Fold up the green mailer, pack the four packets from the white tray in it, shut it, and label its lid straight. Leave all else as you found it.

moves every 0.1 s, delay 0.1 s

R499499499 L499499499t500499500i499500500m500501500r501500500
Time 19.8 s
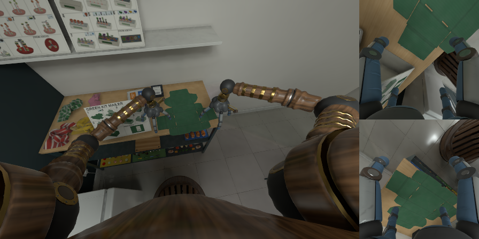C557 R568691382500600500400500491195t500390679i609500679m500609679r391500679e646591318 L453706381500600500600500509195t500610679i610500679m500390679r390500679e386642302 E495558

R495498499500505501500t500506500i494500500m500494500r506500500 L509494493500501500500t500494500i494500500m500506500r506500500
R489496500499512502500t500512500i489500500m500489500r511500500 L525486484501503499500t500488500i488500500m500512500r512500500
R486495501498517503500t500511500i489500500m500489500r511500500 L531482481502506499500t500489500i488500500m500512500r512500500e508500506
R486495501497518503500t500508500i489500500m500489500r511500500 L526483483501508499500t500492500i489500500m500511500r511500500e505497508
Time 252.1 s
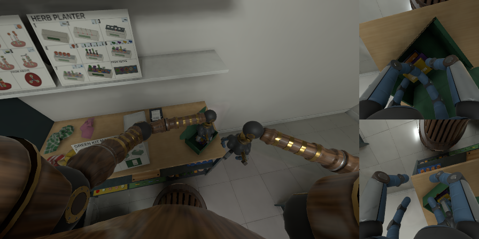C555 R583690321500600500435500576080t500450679i550500679m500550679r450500679e665604259 L547724363499600499428498431071t500536679i508500664m500446681r493500663e448644331 E505555

L498508501
hold
hold
L498499500
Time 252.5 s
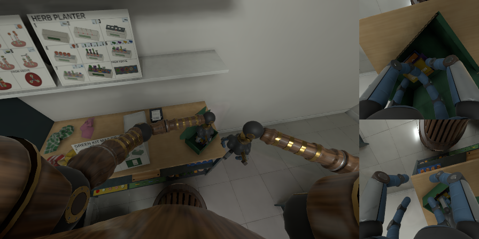C555 R583690321500600500435500576080t500450679i550500679m500550679r450500679e665604259 L547728364500600500428500431071t500536679i508500664m500446681r493500663e448645330 E505555

hold
hold
L498499499
hold
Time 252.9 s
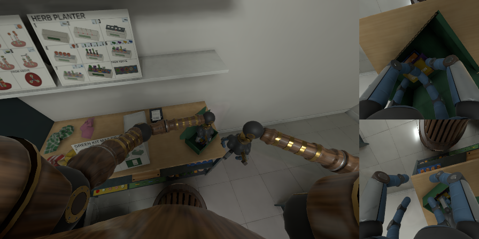C555 R583690321500600500435500576080t500450679i550500679m500550679r450500679e665604259 L546728364500600500428500431071t500536679i508500664m500446681r493500663e448645330 E505555

L498499499
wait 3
Lt500504499i497500500m500495500r504500498
Li495500496r505500496
Lt500504499m500495500
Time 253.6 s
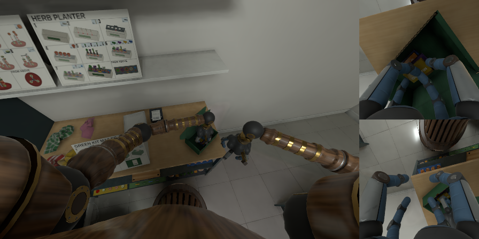C555 R583690321500600500435500576080t500450679i550500679m500550679r450500679e665604259 L546728364500600500428500431072t500537679i508500664m500445681r493500664e448645330 E505555

Lt500504499i495500496m500498499
Lt500506500i495500496m500499499
Lt500507501m500499499
Lt500508501m500499499
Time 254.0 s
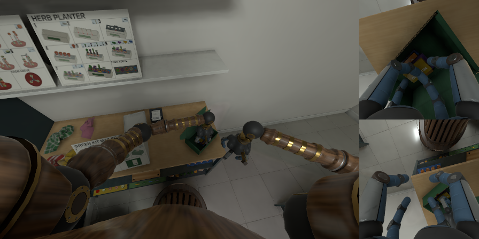C555 R583690321500600500435500576080t500450679i550500679m500550679r450500679e665604259 L546728364500600500428500431083t500543678i508500663m500441680r493500663e448645330 E505555

Lt500508501
Lt500507500
Lt500507500
Lt500507500
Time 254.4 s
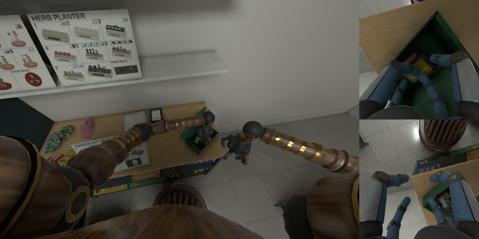C555 R583690321500600500435500576080t500450679i550500679m500550679r450500679e665604259 L546728364500600500428500431093t500553679i508500663m500440679r493500663e448645330 E505555

hold
L499496499t500502500
L500477497e499493507
L500458493e496489511
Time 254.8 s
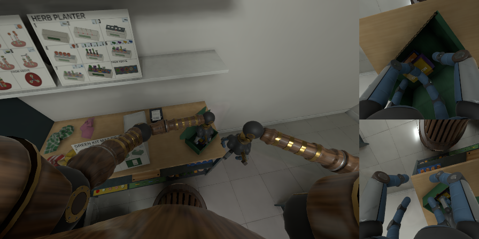C555 R583690321500600500435500576080t500450679i550500679m500550679r450500679e665604259 L546727364500600500428500431100t500560679i508500663m500440679r493500663e448645330 E505555

L497454485e493492508
L493460476e492497503
L489466466e489502498
L486472459e487507493
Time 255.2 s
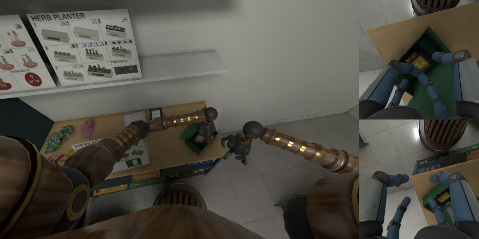C555 R583690321500600500435499576080t500450679i550500679m500550679r450500679e665604259 L545709358501600501428501431100t500560679i508500663m500440679r493500663e443643332 E505555

L481476459499500499500e482510490
L475478463499500498500e473503495
L466481469499501496500e461497499
L459484476499502494500e451499493
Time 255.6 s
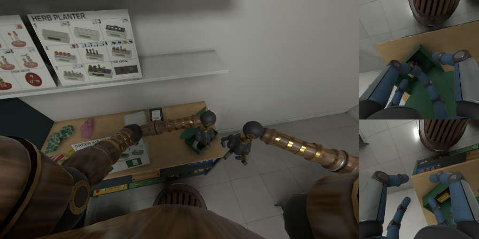C555 R583691321499600500435499576080t500450679i550500679m500550679r450500679e665604260 L538698342503600501428503431100t500560679i508500663m500440679r493500663e433646329 E505555

L456487483498502493500e444492494
L456488487498502493500e439477502
L453489488498502492500e432463505
L449489487498502491500e425453502
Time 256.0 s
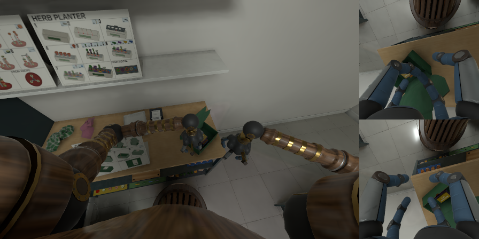C555 R583690321500600500435499576080t500450679i550500679m500550679r450500679e666604260 L521692334514599501427511433100t500560679i508500663m500440679r493500663e408641327 E505555

L448489487498502491500e425446497
L450489488498502491500e430443490
L459491489497502493500e445458483
L478495493498501496500e472481487
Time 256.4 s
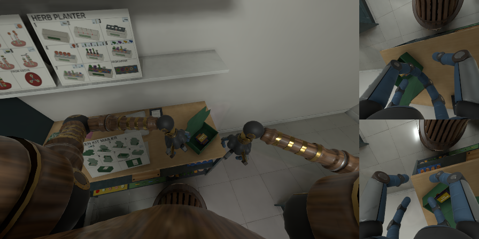C555 R584690321500600500435499576080t500450679i550500679m500550679r450500679e666604259 L500687328528596500427521435100t500560679i508500663m500440679r493500663e377619325 E505555

L494499498
L500500500
hold
hold
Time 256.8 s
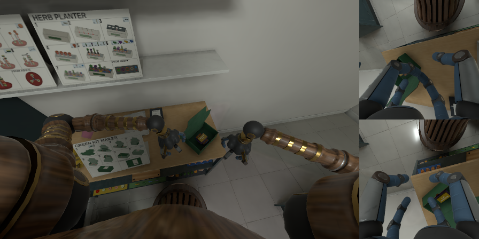C555 R584690322500600500435500576080t500450679i550500679m500550679r450500679e666604260 L495686327531595498427523435100t500560679i508500663m500440679r493500663e369615321 E505555

hold
B500498501
B499493505
B498488510
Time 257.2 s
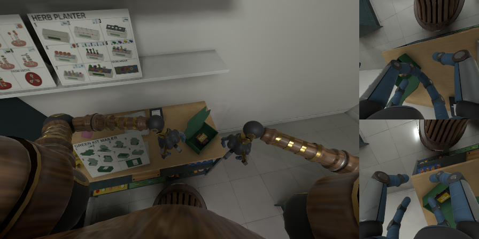C555 R584690321500600500435500576080t500450679i550500679m500550679r450500679e666604259 L495686327531595498427522435100t500560679i508500663m500440679r493500663e369614321 E505555

B497482514
B497476517
B496471522
B495467526
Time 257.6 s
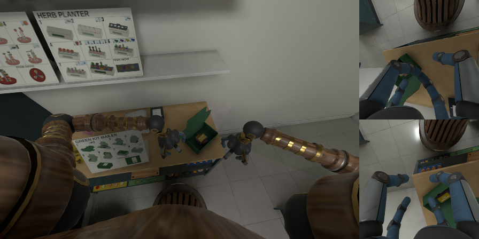C555 R584690321500600500435500576080t500450679i550500679m500550679r450500679e667604259 L495686327531595498427523435100t500560679i508500663m500440679r493500663e370614321 E505555

B495462529
B495458533
B495454536
B494450539
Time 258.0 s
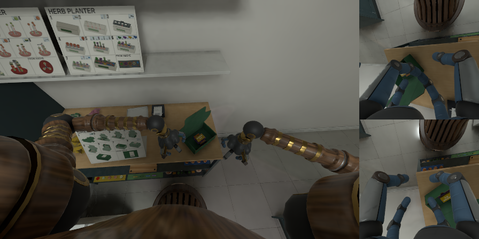C555 R584690321500600500435500576080t500450679i550500679m500550679r450500679e669604261 L495686327531595498427522435100t500560679i508500663m500440679r493500663e371614319 E505555

B493446541
B493443544
B494441546
B493439547
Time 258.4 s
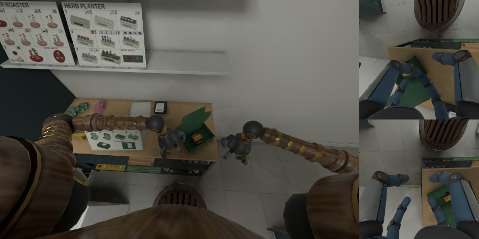C555 R584690321500600500435500576080t500450679i550500679m500550679r450500679e669604262 L495686327531595498427522435100t500560679i508500663m500440679r493500663e371614318 E505555

B493438548
B493437549
B493436550
B493435550
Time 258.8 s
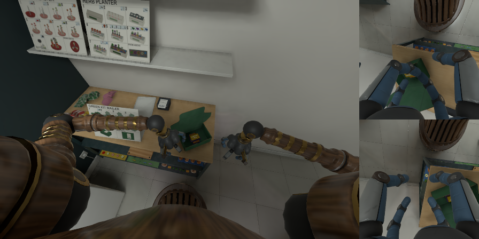C555 R584690322500600500435500576080t500450679i550500679m500550679r450500679e666604260 L495686327531595498427522435100t500560679i508500663m500440679r493500663e369614322 E505555

B493436550
B493437549
B493439547
B493440546
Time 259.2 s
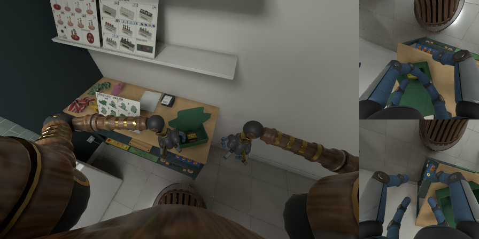C555 R583690322500600500435499576080t500450679i550500679m500550679r450500679e666604260 L495686327531595498427522435100t500560679i508500663m500440679r493500663e369614322 E505555

B494443545
B494445543
B494449540
B494452537
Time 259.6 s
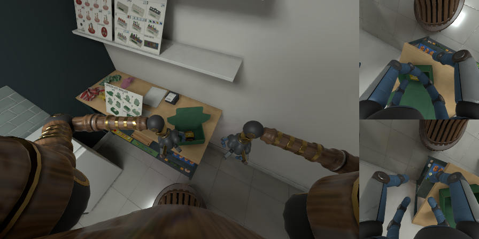C555 R583690322500600500435499576080t500450679i550500679m500550679r450500679e666604260 L495686327531595498427522435100t500560679i508500663m500440679r493500663e369614322 E505555

B494456534
B495460531
B495465527
B496470523
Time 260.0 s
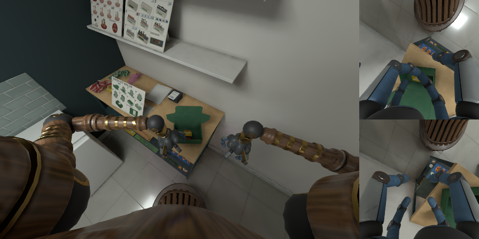C555 R583690322500600500435499576080t500450679i550500679m500550679r450500679e665604260 L495686327531595498427522435100t500560679i508500663m500440679r493500663e369614322 E505555

B497475519
B497480515
B497486511
B499492507
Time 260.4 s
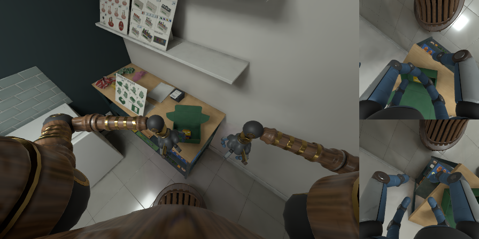C555 R583690322500600500435499576080t500450679i550500679m500550679r450500679e666604261 L494686327531595498427522435100t500560679i508500663m500440679r493500663e369614320 E505555

B500496503
hold
hold
hold
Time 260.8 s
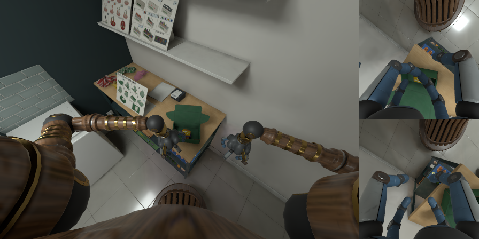C555 R583690322500600500435500576080t500450679i550500679m500550679r450500679e666604260 L495686327531595498427522435100t500560679i508500663m500440679r493500663e369614321 E505555

hold
hold
R499503499e499505502 L499504499e500504500
R499511499e499512502 L499511499e500511500
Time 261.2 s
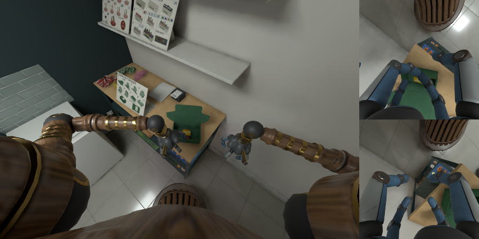C555 R584690321500600500435500576080t500450679i550500679m500550679r450500679e666604259 L495686327531595498427522435100t500560679i508500663m500440679r493500663e369614321 E505555

R499518499e499518502 L499518499e500518500
R499523499e499522502 L499523499e501521500
R499524499e499523502 L499524499e500522500
R499522499e499523502 L499523499e500522500
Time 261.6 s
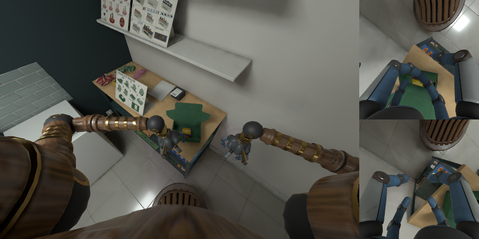C555 R584691322500600500435500576080t500450679i550500679m500550679r450500679e666605260 L495687327531595498427522435100t500560679i508500663m500440679r493500663e369616321 E505555

R499521499e499522502 L499521499e500521500
R499519499e500520502 L499519499e501520501
R499519499e500520502 L499519499e501520501
R499519499e500521502 L499519499e501520501
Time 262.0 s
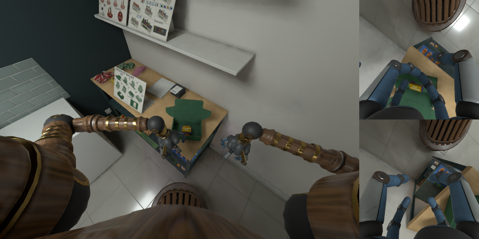C555 R583692321500600500435500576080t500450679i550500679m500550679r450500679e666606260 L495688327531595498427522435100t500560679i508500663m500440679r493500663e369616321 E505555

R499518499e500521502 L499519499e501520501
R500513499e501518502 L500514499e500518502
R500506499e500510502 L500507499e501510502
hold
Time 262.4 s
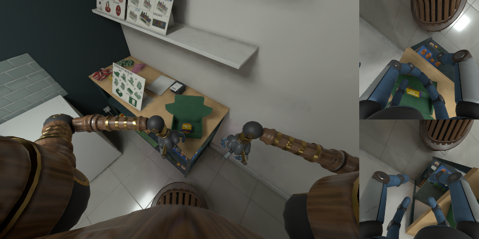C555 R583691321500600500435499576080t500450679i550500679m500550679r450500679e666604260 L495686327531595498427522435100t500560679i508500663m500440679r493500663e369615321 E505555

R499500499
hold
hold
R484489510504500500500 L484500515499500494500t500492500i504500502m500509500r496500502
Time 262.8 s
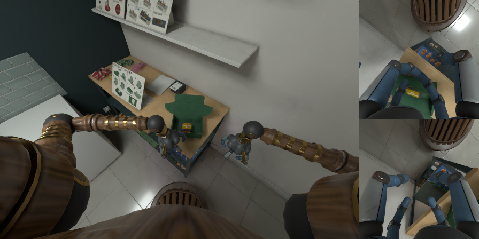C555 R583690322500600500435499576080t500450679i550500679m500550679r450500679e666604260 L495686327531595498427522435100t500560679i508500663m500440679r493500663e369615322 E505555

R469478521508500499500 L469499530499501487500t500490500i538500515m500510499r462500515
R461474526509500498500 L461499536499501484500
R461475526509501499500 L460500536498500484500i533500511m500504500r466500511
R464476525509501499500 L462500536498500485500i515500503
